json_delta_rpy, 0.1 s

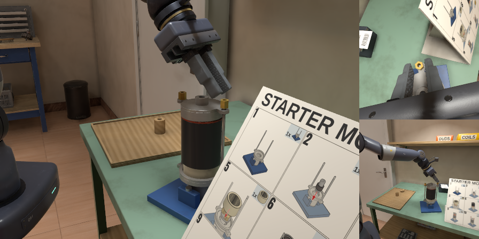R 592 -101 244, 55 -33 -77, -51 -86 0, 21. Camera 577 -656 394, -9 93 -35, 100 9 -1

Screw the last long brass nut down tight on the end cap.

{"arm": {"position": {"x": -2.6, "y": 1.6, "z": 3.8}, "rotation": {"roll": 0.9, "pitch": 1.6, "yaw": 0.0}}}
